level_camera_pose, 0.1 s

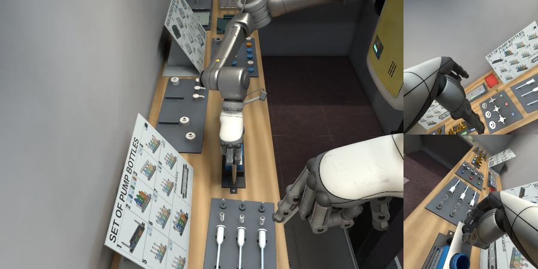R 71 767 676, 0 100 0, -17 0 -99, 18, tips 15 32 134, 26 66 135, 7 66 134, -11 47 60. L 145 371 225, 0 100 0, 100 0 -4, 74, tips 9 10 133, 16 -112 134, 6 -47 80, -11 -44 72. Base. Camera 1760, -3 70 71, 100 4 0
R518692419500600500483500401018t500500500i500500500m500500500r500500500 L536593306500600500600500496074t500500500i500500500m500500500r500500500 B500500500

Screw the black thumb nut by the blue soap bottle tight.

R518692419500600500486500401017t500499500i500501500m500501500r500499500 Li500500501
